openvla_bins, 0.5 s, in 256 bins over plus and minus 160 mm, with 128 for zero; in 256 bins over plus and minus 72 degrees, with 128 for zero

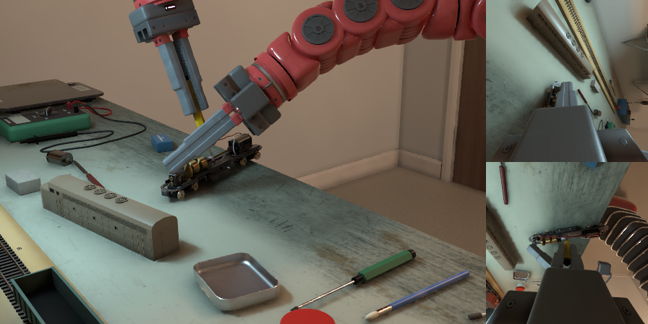R -66 -78 822, 32 94 13, 72 -33 61, 10. L -84 0 752, -76 65 -7, -64 -76 -14, 0. Camera 1140, -3 -95 -32

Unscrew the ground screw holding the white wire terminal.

128 127 127 128 128 128 2 128 128 128 128 128 128 0
